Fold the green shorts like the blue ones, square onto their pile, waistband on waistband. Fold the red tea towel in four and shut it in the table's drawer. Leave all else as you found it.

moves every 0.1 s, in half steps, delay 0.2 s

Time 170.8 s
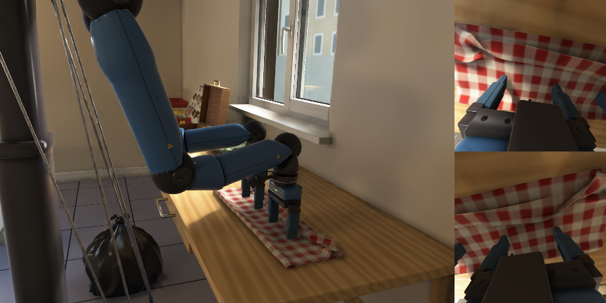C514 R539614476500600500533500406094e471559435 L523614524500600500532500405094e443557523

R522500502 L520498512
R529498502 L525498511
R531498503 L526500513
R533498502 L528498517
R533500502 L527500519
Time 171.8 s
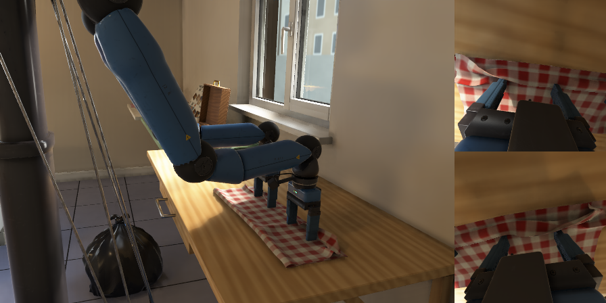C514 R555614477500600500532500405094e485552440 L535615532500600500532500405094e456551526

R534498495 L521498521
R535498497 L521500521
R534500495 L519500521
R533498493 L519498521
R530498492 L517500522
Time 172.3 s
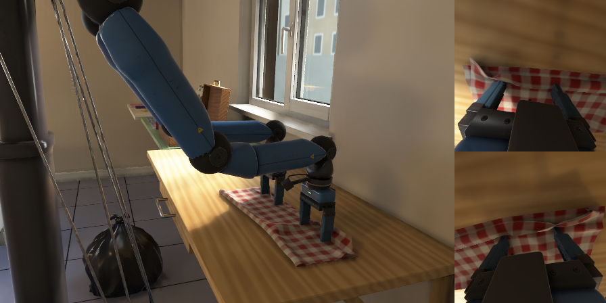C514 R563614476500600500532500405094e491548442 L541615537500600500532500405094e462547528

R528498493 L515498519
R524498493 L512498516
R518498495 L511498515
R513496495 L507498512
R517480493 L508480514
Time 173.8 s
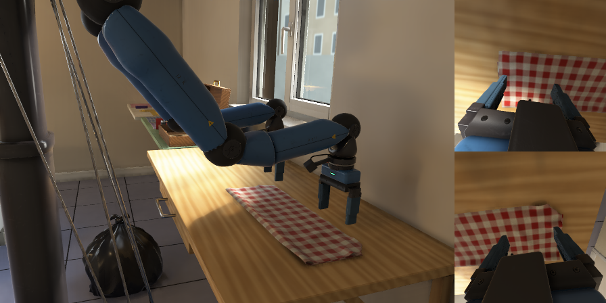C514 R573598468501600500541500409094e498544440 L543598550501600500524500403094e464545533

hold
R508500498500502500491 L505498513500498500492
R519504496500504500476 L512500525500498500476
R529510498500506500500 L518506536500496500500
R531514499500506500460 L521514541500494500460
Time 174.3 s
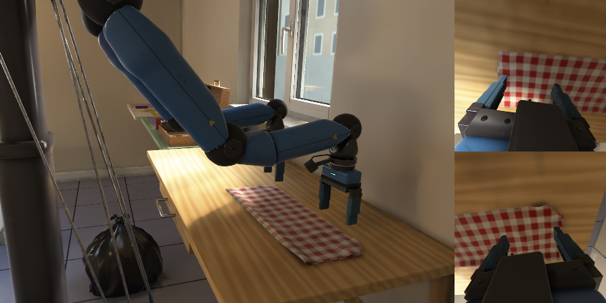C514 R574598468500600500540500409094e499544440 L543599551501600500525500403094e465544534

R530518497500508500467 L520520544500492500462
R528524496500508500472 L515526540500492500466
R521530497499506498500 L510532531502492499500
R512536498499504498497 L507536521502496499493
R508542498 L504542511
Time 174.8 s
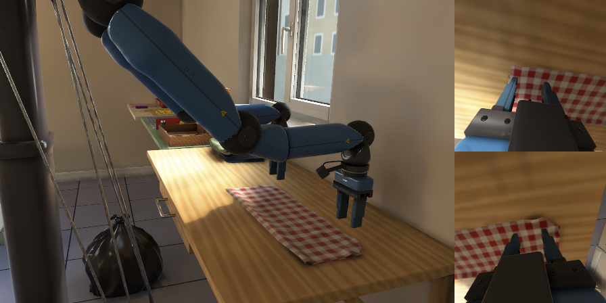C514 R582603467500600500534500406040e507537441 L548603561500600500530500405045e471538540

R506542499 L501542506
R502534499 L502534503
R500524500 L501526502
R500514500 L500514500
R500506500 L498506501
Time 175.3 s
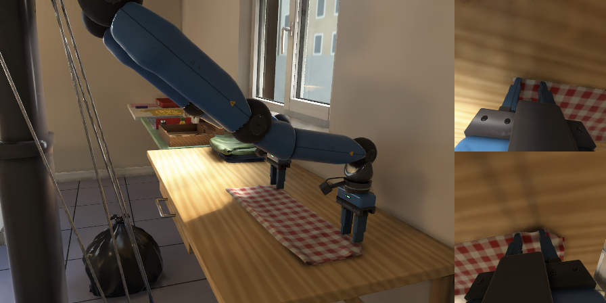C514 R585614466500600499533499406037e512531442 L549614565500600500532500405038e476532542

R500506500500500500497 L498508501500498500497
hold
hold
hold
hold
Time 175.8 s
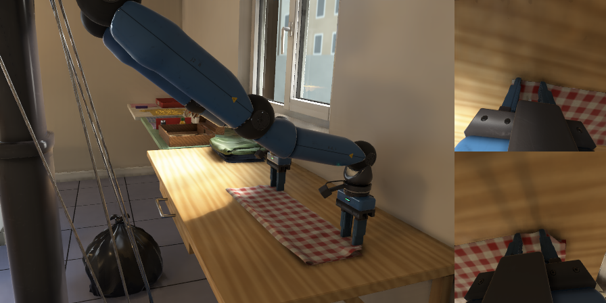C514 R585615466500600500533500406036e514530443 L550615565501600500532500405038e477531543

hold
R498506501500500500497 L499508498500500500497
hold
R498506501500500500497 L498508497500500500497
R497506504 L500508496
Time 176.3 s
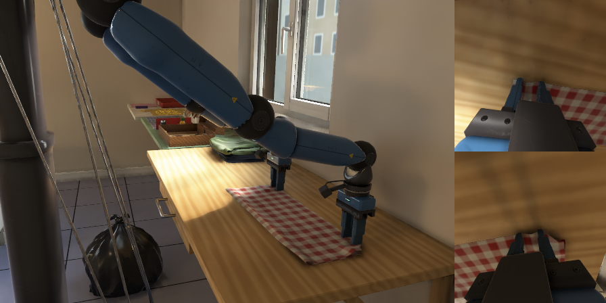C514 R585615467500600500533500406031e513530443 L550615565501600500533500405032e477531543

R497506504500500500497 L500508496501500502497
hold
R499506503500500500497 L500508496500502500497
R497506504
R497506504500500500497 L500508496498500501497
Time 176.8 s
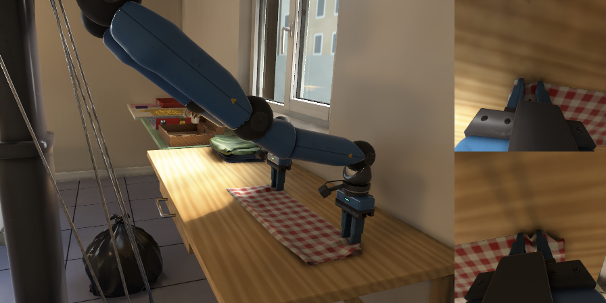C514 R584615467501600500533500406026e513530443 L550615564500600501533501405027e478530542

R497506504
R497506504499500503497 L500508496500500500497
R497506504
R497506504500500500497 L500508496500500500497
R497506504
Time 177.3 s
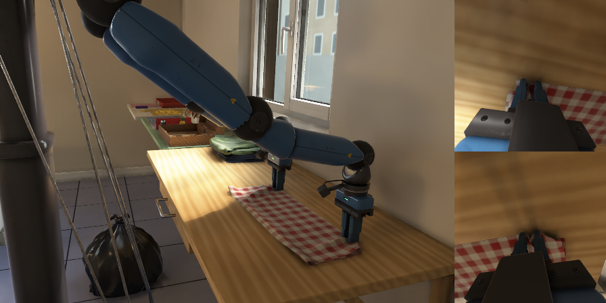C514 R584615468500600500533500405017e513530443 L550615564500600500532500405018e478530542

R497506504500500500497 L500508496500500500497
R497506504
R497506504500500500494 L500508496500500500493
R497506504500500500494 L499508494500500500494
R497506504 L499508494500500500495
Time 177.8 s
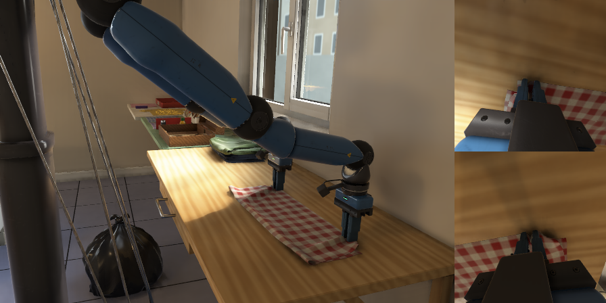C514 R584615468501600500532500405011e513530444 L550615563501600500532500405013e478531542

R497506506 L501508493
R497506506
L500508496
hold
hold
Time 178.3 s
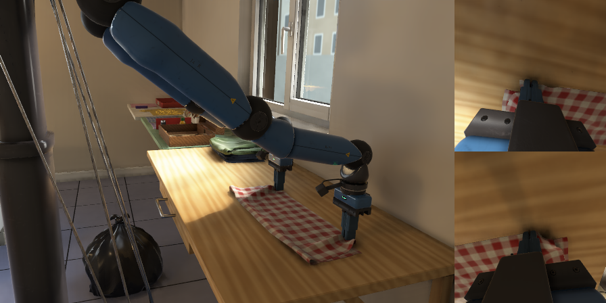C514 R584615470501600500532499405003e512530444 L551615562501600500533500405002e478531541

hold
hold
R498498501502500499500 L497500499
R496490500503500496500 L495492498501500497500
R494478497502500495500 L492480498503500494500
R489468497502500492500 L488470495504500491500
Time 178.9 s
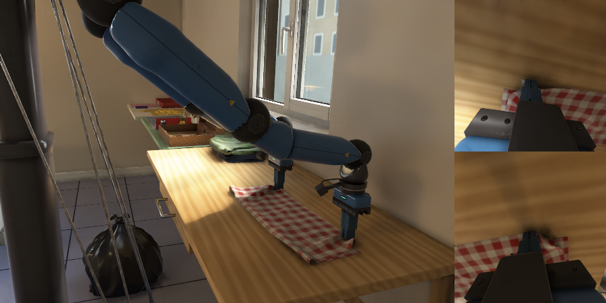C514 R583615470502600500532500405003e511532444 L551615562501600500532500405001e477532541

R486466496503500489500 L485466494503500489500
R484472495505500488500 L485470494503500489500
R483474494505500488500 L484474495503500489500
R483476494503500489500 L483476494503500489500
R485480494502500492500 L484480495504500491500
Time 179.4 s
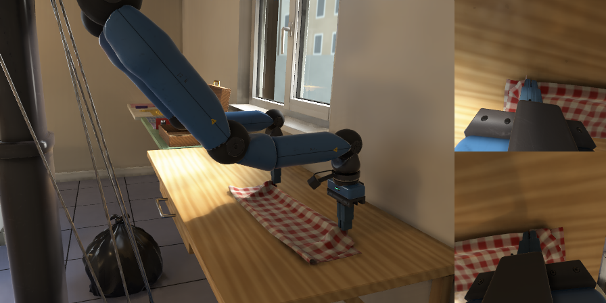C514 R580607469511599504532500405003e500543440 L547607560511599504532500405001e465543537

R488486495502500495500 L488486495503500494500
R494494497501500497500 L494492497
L497498499
hold
hold
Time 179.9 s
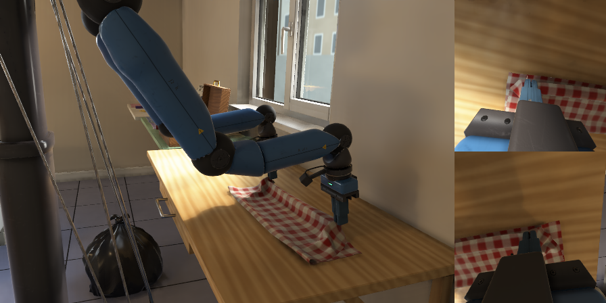C514 R577603468517598505533500405003e492549437 L544603559517598506532500405001e457549535

hold
hold
R497498499
R495492498501500497500 L495494498501500497500
R491488496502500495500 L489488497502500495500
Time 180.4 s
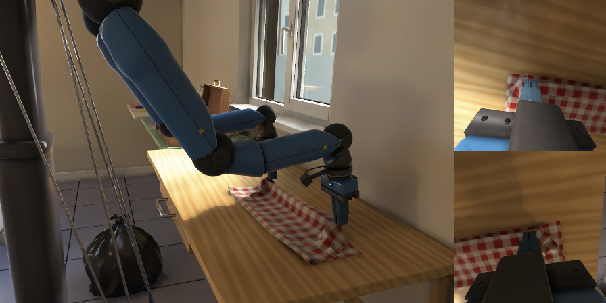C514 R577603468516598505533500405003e492549437 L544603559517598506532500405001e457549535

R485482494502500492500 L485482494503500494500
R481478495502500492500 L483478494502500492500
R477472492504500491500 L477472492503500489500
R474470490505500488500 L473468492503500489500
R471468489503500489500 L470468492503500489500
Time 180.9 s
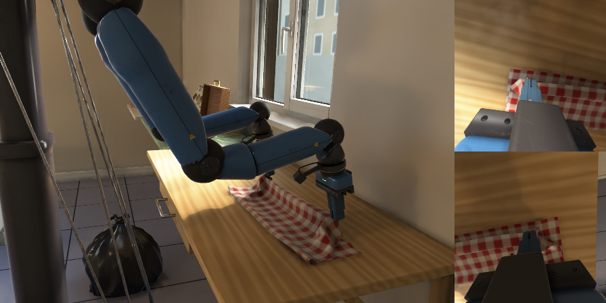C514 R574599467522597507533500405003e487552435 L541599558523597508532500405001e452552533

R470466492503500489500 L469468490503500489500
R470466492503500489500 L469468490504500491500
R469468490504500491500 L469466490504500491500
R468468488504500491500 L468468488504500491500
R468470488503500489500 L468470488503500489500
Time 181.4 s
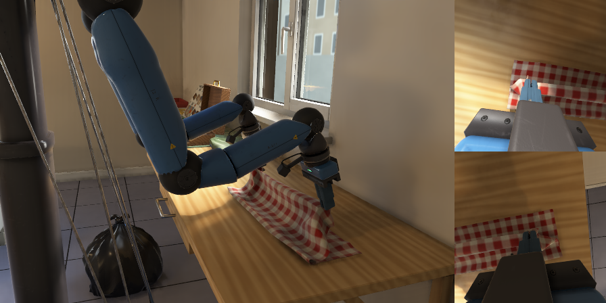C514 R565589464533594511533500405003e474558430 L532589555534594511532500405001e438559529

R466472489501500490500 L466472489504500491500
R464474488502500492500 L465474487502500492500
R463476487503500494500 L463476487502500492500
R463478487503500494500 L463478487503500494500
R464478488503500494500 L464478488502500495500
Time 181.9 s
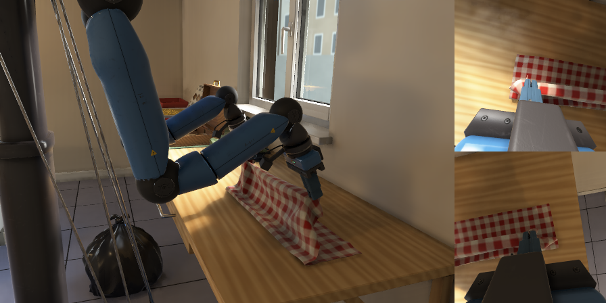C514 R556582461541590514533500405003e465561427 L523582552541590514532500405001e429561527

R464480488502500495500 L464480488502500495500
R468484488502500495500 L466484489502500495500
R472488491502500495500 L472488491502500495500
R477490492 L478490494
R484492495501500497500 L484492495501500497500
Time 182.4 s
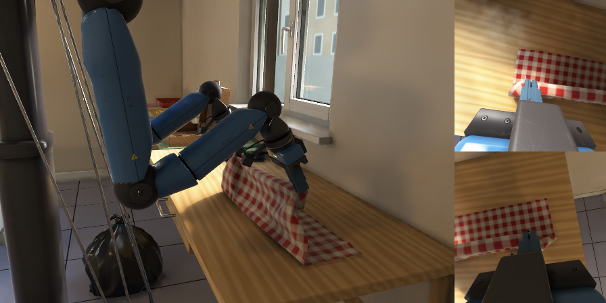C514 R546576457547587516533500405003e453563423 L513576549547587516532500405001e417563523

R492496498 L492496498
hold
hold
hold
hold
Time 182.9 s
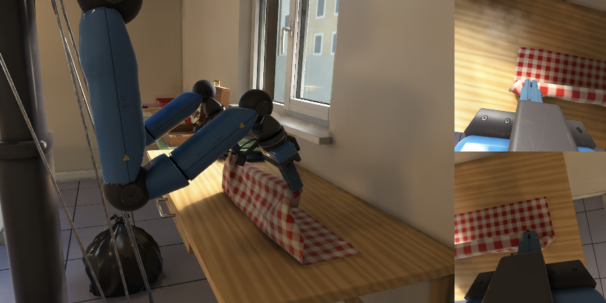C514 R543575456548586516533500405003e450563422 L511575548548586516532500405001e414563523

hold
hold
hold
hold
hold
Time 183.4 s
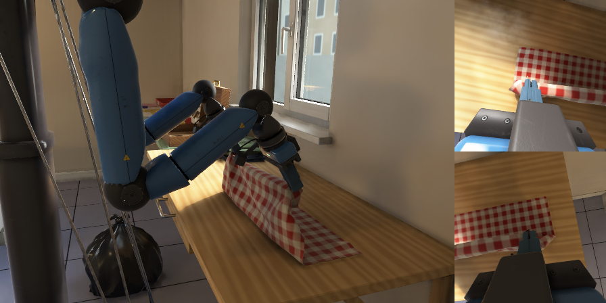C514 R543575456548586516533500405003e450563422 L511575548548586516532500405001e414563523

hold
hold
hold
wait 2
R504504500498500501500 L505504502501500502500
R511510503499500503500 L511510503499500503500
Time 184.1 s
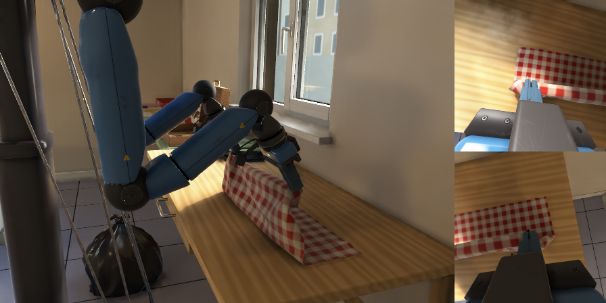C514 R544575456548586516533500405003e450563422 L511575548548586516532500405001e414563523

R515516506498500505500 L516516505498500505500
R520520507498500505500 L520520507498500505500
R525524507497500506500 L525524509497500506500
R527526508496500509500 L526526510498500508500
R528528509497500511500 L528526509499500510500
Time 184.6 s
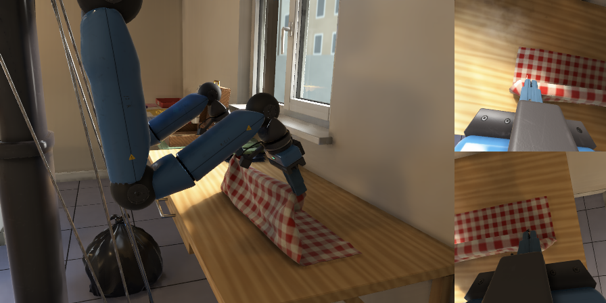C514 R547579457545588515533500405003e454563423 L514579549545588515532500405001e418563524

R529528511499500510500 L529528511497500511500
R529528511496500509500 L529528511496500509500
R531526510496500509500 L531526510496500509500
R531526510496500509500 L530526508496500509500
R531526510496500509500 L531526510496500509500
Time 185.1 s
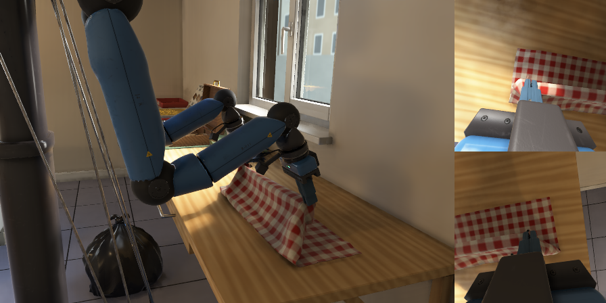C514 R555587460535593512533500406003e466561428 L523587552536593512532500405001e430561527

R531526510498500508500 L531526510497500511500
R530526508499500510500 L529526511497500511500
R527526508497500511500 L528526509497500511500
R525526509495500512500 L525528509497500511500
R521526509495500512500 L520526507496500509500
